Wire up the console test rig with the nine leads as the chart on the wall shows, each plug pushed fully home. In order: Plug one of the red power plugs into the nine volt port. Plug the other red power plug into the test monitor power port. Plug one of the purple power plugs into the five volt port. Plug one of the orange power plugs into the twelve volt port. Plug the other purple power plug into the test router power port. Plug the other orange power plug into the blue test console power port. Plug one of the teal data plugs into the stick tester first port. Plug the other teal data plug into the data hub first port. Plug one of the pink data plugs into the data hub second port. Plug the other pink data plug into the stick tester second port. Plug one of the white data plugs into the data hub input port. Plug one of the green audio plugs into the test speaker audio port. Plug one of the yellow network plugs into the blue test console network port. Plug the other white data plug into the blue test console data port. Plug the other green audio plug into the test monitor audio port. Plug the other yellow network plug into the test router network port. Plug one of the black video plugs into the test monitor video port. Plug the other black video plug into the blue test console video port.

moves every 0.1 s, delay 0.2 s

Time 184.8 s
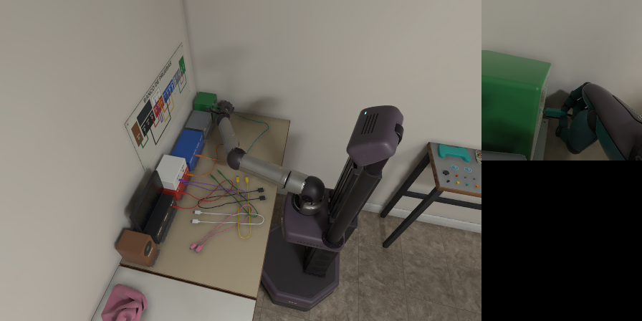C551 R476798596473577558543455579000t516542604i520551607m507545563r490543556l478542551e502753460

Rt503510495
hold
R493498498i502488493
hold
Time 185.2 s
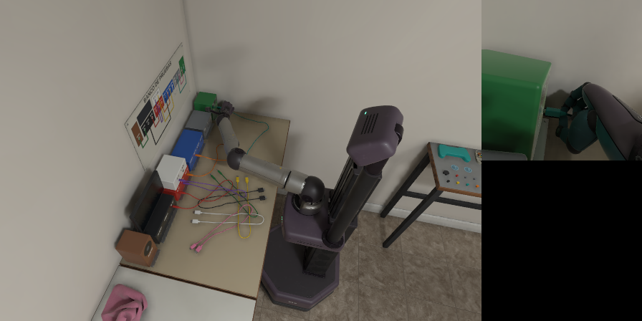C551 R476798596473577558543455579000t516542604i520551607m507545563r490543556l478542551e502753460

R493498498502499499500
R493498499505499498500
R493498499507499498500
R493498499509499498500
R493498499509499498500
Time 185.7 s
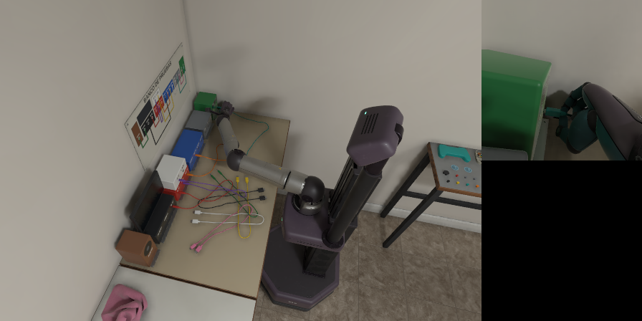C551 R476798596474576560542453577000t516542605i520551607m507545563r490543556l478542551e501755460

R493498498509499497500
R492498498508499498500
R492498498507499498500t503510494
R491498498505499499500
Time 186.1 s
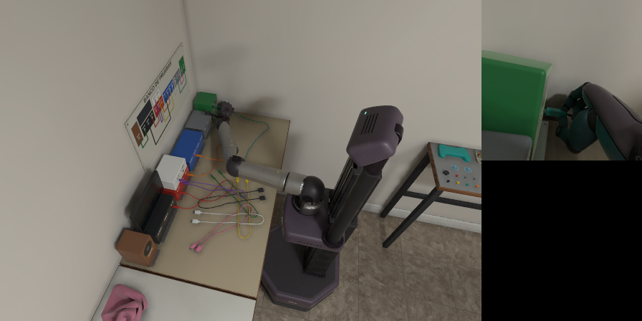C551 R476798597476570567541445573000t516542605i520551607m507545563r490543556l478542551e500763457

hold
hold
R492498498
hold
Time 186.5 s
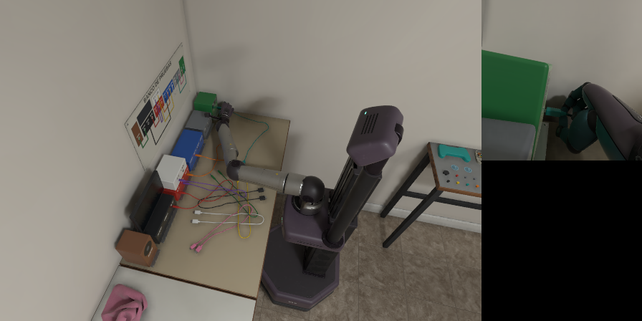C551 R476798597477567570541441570000t516542605i520551607m507545563r490543556l478542551e501769456

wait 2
R491498498
R490498498
hold
R489498498
R491498498
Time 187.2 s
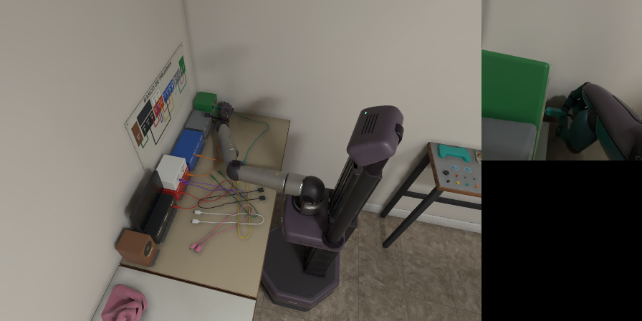C551 R475798597476567570541441570000t516542605i520551607m507545563r490543556l478542551e501770456

R490498498
hold
hold
R490498497
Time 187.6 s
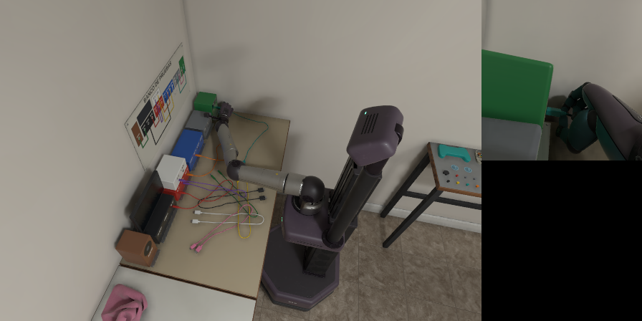C551 R475798597477567570541441570000t516542605i520551607m507545563r490543556l478542551e501770457

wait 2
R498498498500499500500
R505499498500500500500
R506499498t503505497i501494496m500499503r500499502l500499501
Rt502495500i499506499m500498507r500498506l501499503
Rt501487503i498514501m500498509r500499506l501498507
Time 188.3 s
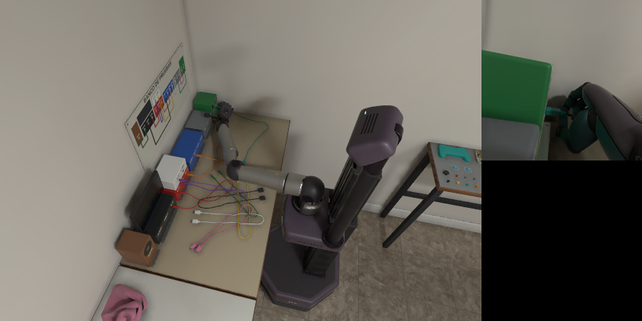C551 R475798597476567570541441570000t516542605i520551607m507545563r490543556l478542551e501770456

Rt501486503i498514500m500500505r500499503l501498506
Ri499511500m500500504r500500502
R502499500t500496499i499504500m499501506r500500502l500500502
Rt500499499r500500502l500500502
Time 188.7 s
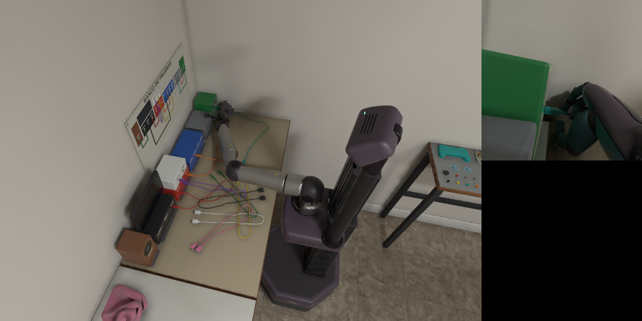C551 R476798597477567570541441570009t517530607i518564607m507543571r490541562l479539558e500770456

R502499499i500499500m499501504r500500502
R505495494
R508489488i500499500m500501502r500499501
R510481480500499501500m500501501r500499501
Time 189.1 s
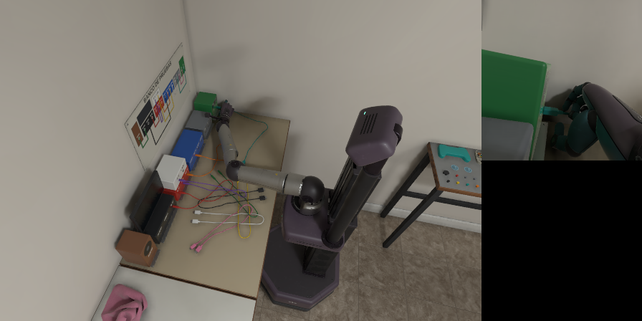C551 R476798597477567570541441570013t518528606i517567608m506543576r490541565l478539560e500769456

R512474473499497501500m501500499
R513470468497491501500m500500498
R514468466494485501500t500499500i500501500
R514469466492480500500i500501500m500500499
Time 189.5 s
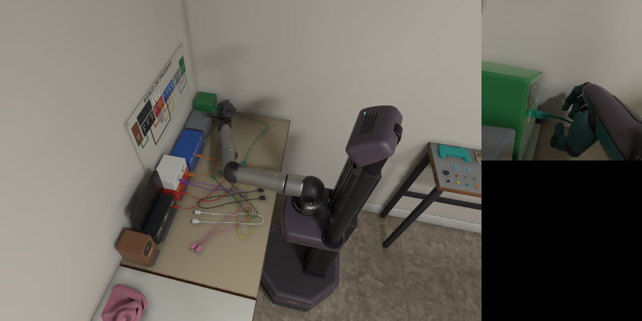C551 R479792591475567570540442571013t518528606i517567608m506544576r490540566l479539560e498765450

R513470465491478500500e522392497
R512472464491477500500
R512473463491476499500
R512474461491476499500
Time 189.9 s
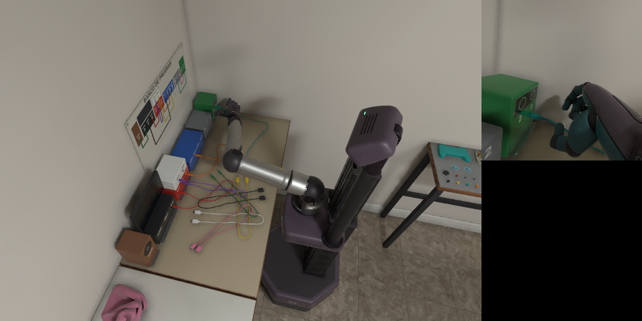C551 R483782580462572558525448581014t518527606i517568608m506544575r490540566l479539560e499737444

R513476460491476498500
R514479458491476498500
R515483457491476497500e560442506
R516487456492477497500e555454503
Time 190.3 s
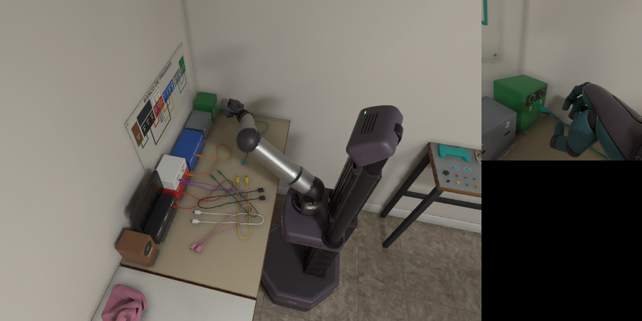C551 R487775567450577539502456590014t518527606i517568608m506544575r490540566l479539560e514707446

R516492456492477496500e548464501
R517495456492477496500e542471500
R517498456492477495500
R518500456492477494500
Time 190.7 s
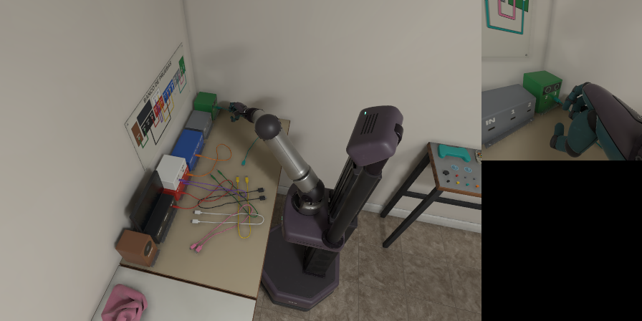C551 R491771552446582519477464590014t518527606i517568608m506544575r490540566l479539560e531690447

R518502457493477494500
R518505457493477493500
R518509458494478493500
R517512459494478492500
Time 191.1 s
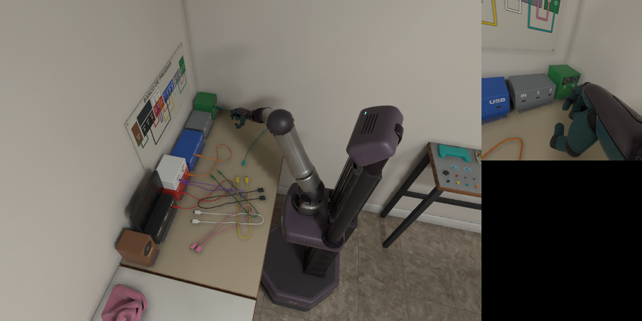C551 R496771537448586499452472583014t518527606i517568608m506544575r490540566l479539560e542683446

R517516460495478492500
R516520462495477492500
R516523463496477492500
R514527464496477492500
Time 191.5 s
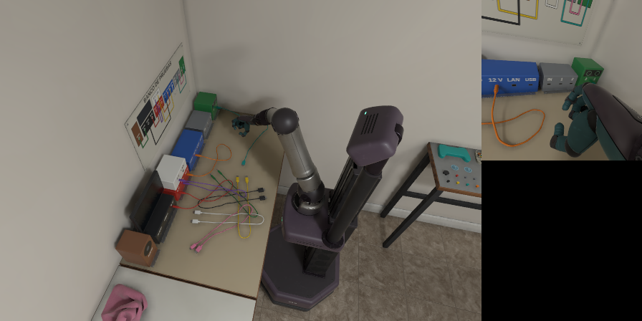C551 R501775522458589482431482570014t518527606i517568608m506544575r490540566l479539560e546681446

R513528465497477492500
R512530466498478491500
R512531467498478491500
R511532470499480492500
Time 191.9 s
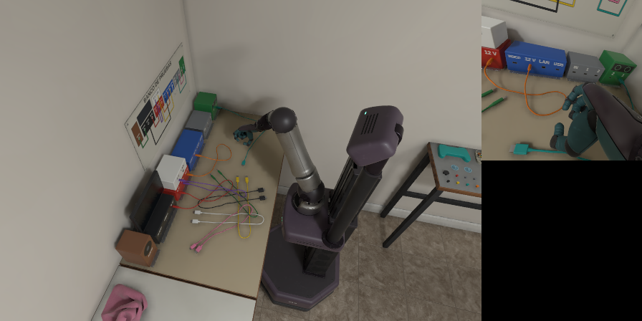C551 R506784510472591469414491551014t518527606i517568608m506544575r490540566l479539560e545682448

R509532475499484494500
R507523483500489496500
R504513491500495498500
hold
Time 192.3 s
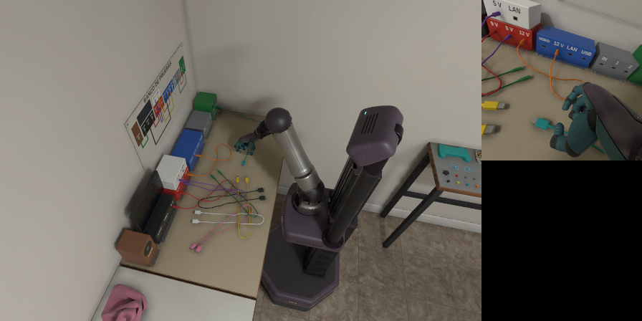C551 R509793501486592465406498533014t518527606i517568608m506544575r490540566l479539560e541685451

hold
hold
R499507492500500501500
R496515485
R496521483501500502500
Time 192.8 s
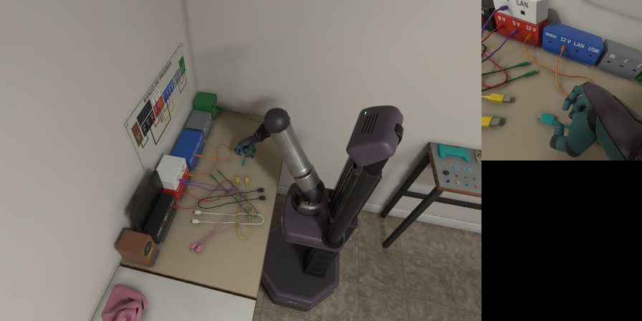C551 R510796499489593464404500529014t518527606i517568608m506544575r490540566l479539560e539687452

R496521487
R499515493
hold
hold
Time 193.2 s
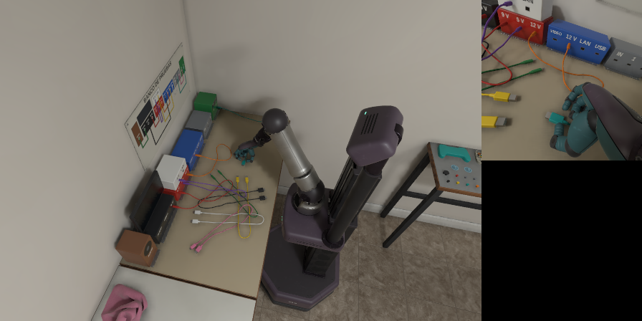C551 R509802495488593464404498529014t518527606i517568608m506544575r490540566l479539560e538688453

hold
hold
Rt500505500i500495500
hold
Ri501495500
